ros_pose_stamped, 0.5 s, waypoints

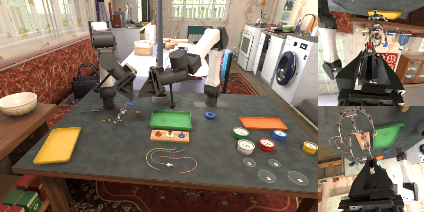R 321 -148 182, -1 66 -75, -100 3 5, 12. L 326 -101 198, -4 -97 -23, 99 -6 11, 46. Camera 1042 -73 527, -88 6 -47, 6 100 1
right_pose: {position: {x: 0.3208, y: -0.1476, z: 0.1819}, orientation: {x: -0.644, y: 0.678, z: 0.263, w: 0.238}}
right_gripper: {position: 0.0118}
left_pose: {position: {x: 0.3260, y: -0.1007, z: 0.1982}, orientation: {x: 0.595, y: 0.512, z: -0.422, w: 0.454}}
left_gripper: {position: 0.0459}

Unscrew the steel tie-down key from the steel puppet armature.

right_pose: {position: {x: 0.3207, y: -0.1474, z: 0.1819}, orientation: {x: -0.644, y: 0.678, z: 0.263, w: 0.238}}
right_gripper: {position: 0.0018}
left_pose: {position: {x: 0.3223, y: -0.0998, z: 0.1981}, orientation: {x: 0.763, y: 0.195, z: -0.176, w: 0.591}}
left_gripper: {position: 0.0455}
